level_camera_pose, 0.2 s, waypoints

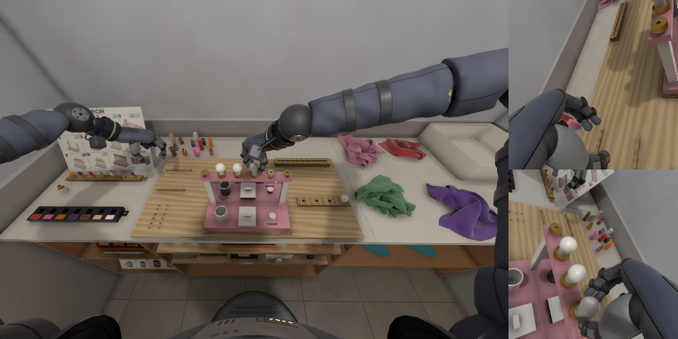R 1 386 362, 0 100 0, -70 0 71, 26, tips 15 26 124, 24 67 125, 6 67 125, -10 43 56, -22 42 51. L -356 421 435, 0 100 1, -77 0 -64, 35, tips 16 -22 124, 23 -72 125, 6 -72 125, -10 -40 66, -21 -39 59. Base. Head 0 48. Camera 1455, 0 74 67, 100 0 0
R500596340500600500430500571026t500500500i500500500m500500500r500500500l500500500 L411605359500600501423500436035t500500500i500500500m500500500r500500500l500500500 B500500500 E500500

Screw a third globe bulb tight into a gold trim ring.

R500596341500600500413500549026t500501500i500501500m500499500l501499501 Lm500501500r500500499
